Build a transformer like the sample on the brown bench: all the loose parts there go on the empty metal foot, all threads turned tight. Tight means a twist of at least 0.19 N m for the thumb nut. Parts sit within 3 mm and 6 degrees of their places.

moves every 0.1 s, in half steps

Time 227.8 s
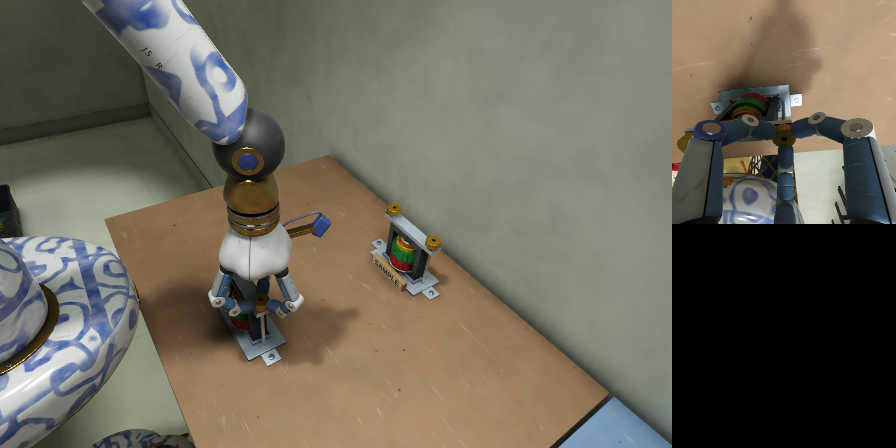C539 R484622347500600499497499400020t500482632i517507631m486510632e434496341

Rt500514490i479492485m516485484
Rt500507496i489497494m508492494
R502496499t500499500i499500500m501500500
Ri501500500m499500500
R500496500t500498500i502501500m498501500
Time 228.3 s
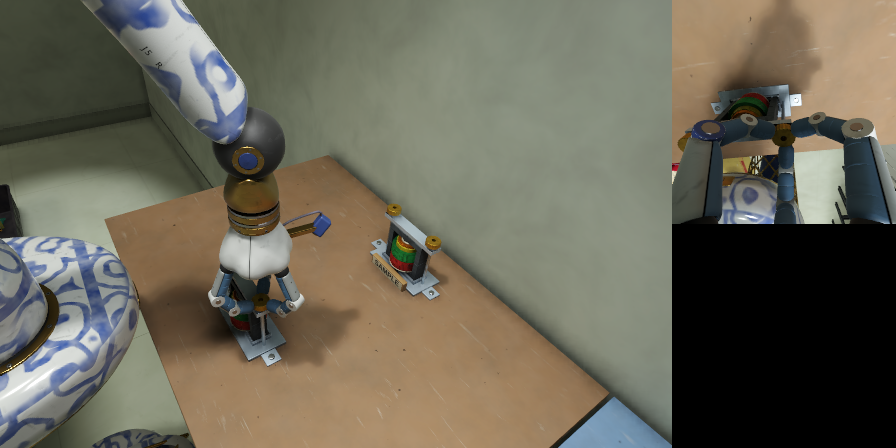C539 R484622347500600499497499400023t500480632i518507632m485511633e434496341

R500496500t500498500m498500499
R500496500t500496500i503502500m497501499
R500496500t500495500i504504500m494502500
R500496500i503504500
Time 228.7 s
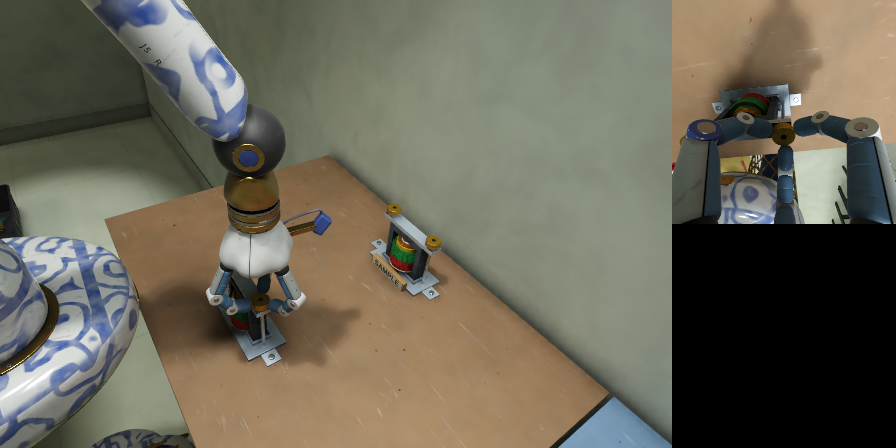C539 R484621347500600499497499400030t500476632i521509632m482512632e433496340

R500490500i501504500
R500482500m498500500
R498478501500484500500
R497476505500462500500
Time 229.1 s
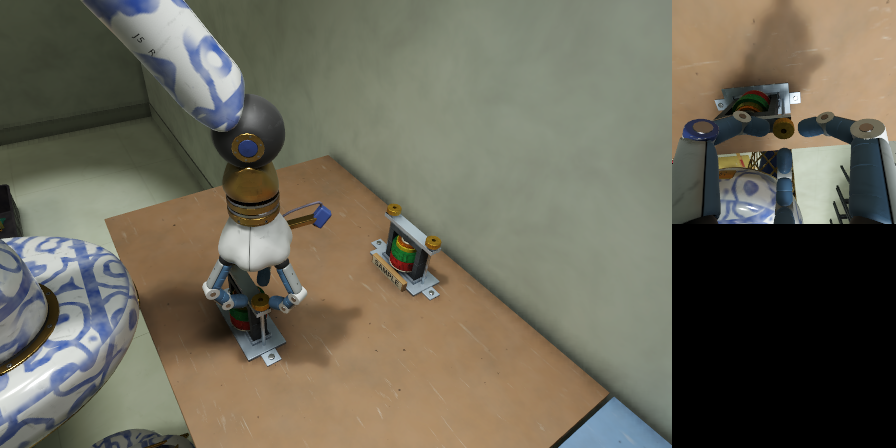C539 R484618348501600499501499400035t500474632i522513632m478513632e431495339

R490474514500436500500
R483476524501412502500
R479482532501400502500
R477490534501398502500
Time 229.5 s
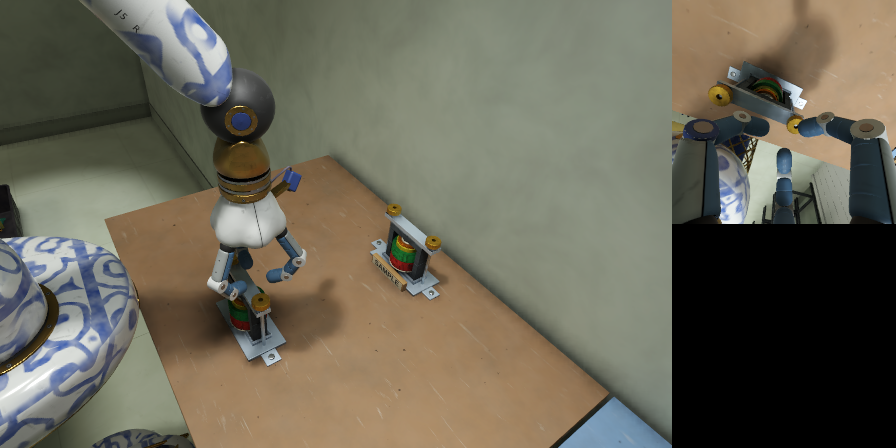C539 R481613352501600499557499418035t500474632i522513632m478513632e426493337

R475494535501398502500
R475496535501396502500
R475498535503396501500
R476502537501396502500
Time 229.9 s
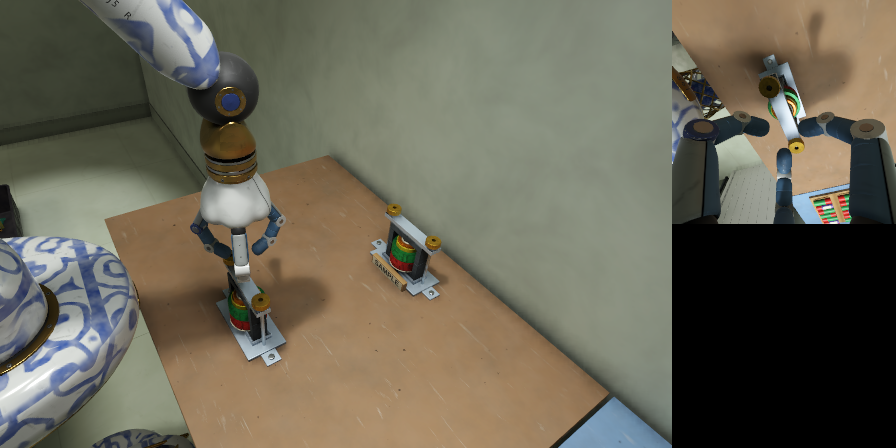C539 R476612360501600500598499480035t500474632i522513632m478513632e423492336

R475506535501398502500
R475508535501398502500
R480514529501406502500
R486518521501420502500
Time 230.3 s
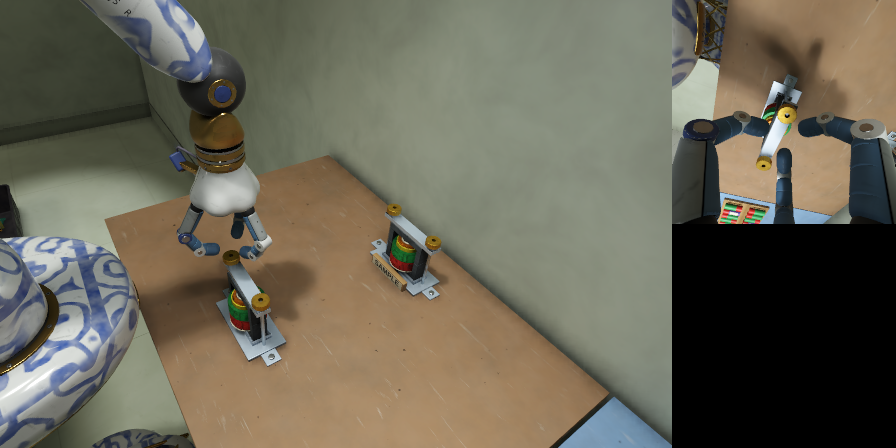C539 R471614366501600500590499544035t500474632i522513632m478513632e423493338

R493524513501442502500
R497528505500466500500
R498526501500486500500
R497520499
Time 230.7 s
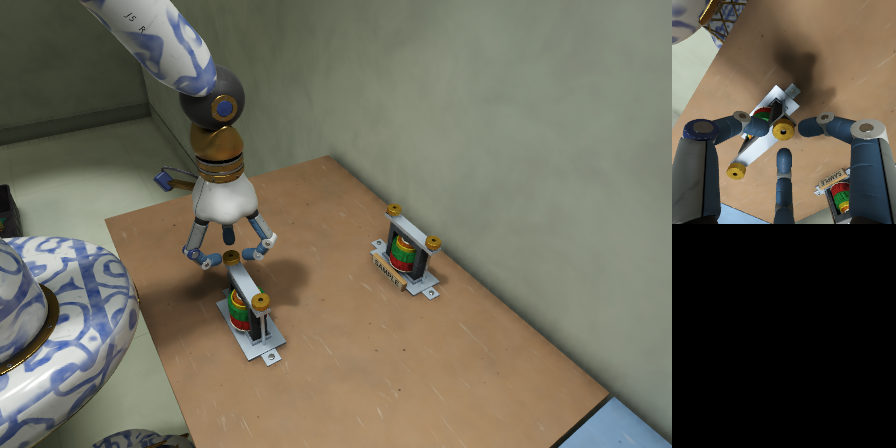C539 R470620369500600500568500574035t500474632i522513632m478513632e428494340

R499514498
R502508499500500500500
R500504500
hold
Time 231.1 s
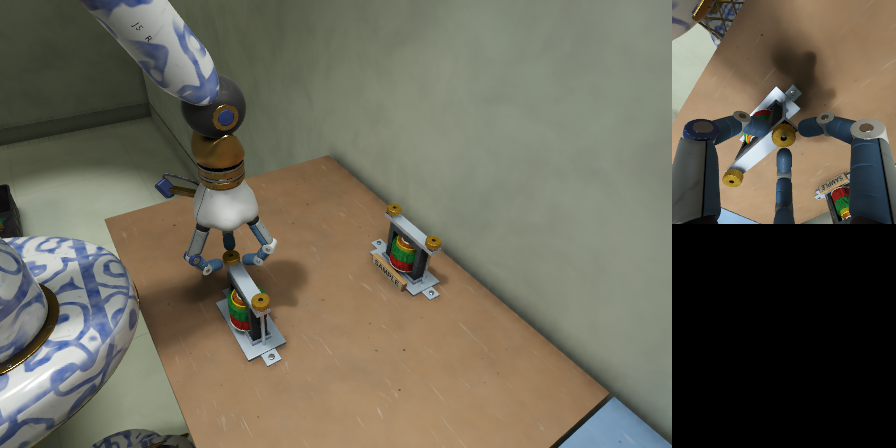C539 R470622369500600500567500574035t500474632i522513632m478513632e429495341

R500500500
hold
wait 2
Rt500505500i497498500m503498500
R502500499t500506500m504497500
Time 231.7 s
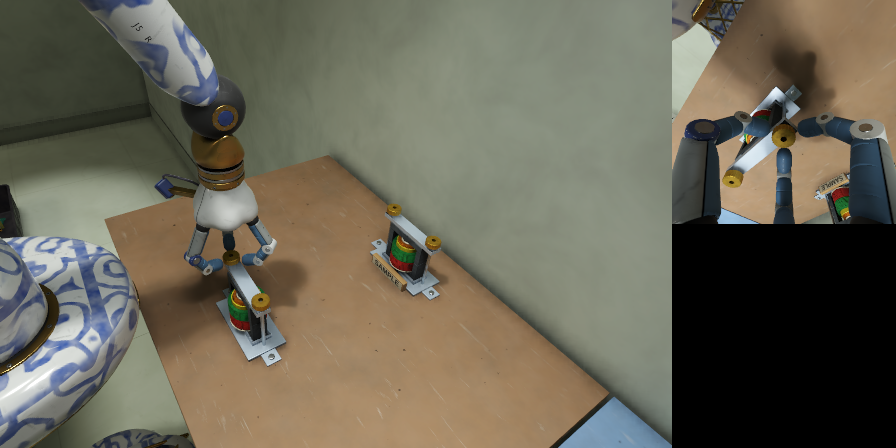C539 R470622369500600500567500574032t500476632i521512632m479512632e430495341

Ri496498500
R502500499500502500500t500503500i496498500m504498500
R500500500500516500500t500498500m504498500
R500500500500532500500i496498500m504498500
